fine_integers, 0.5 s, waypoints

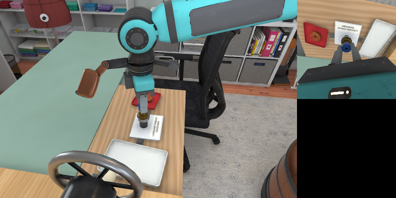R 825 408 848, 0 0 -100, -68 74 0, 27. Camera 587 770 1242, 39 -65 -65, -87 -50 -2
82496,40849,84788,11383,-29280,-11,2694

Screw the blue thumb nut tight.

82502,40824,84761,-6859,-30651,10,13
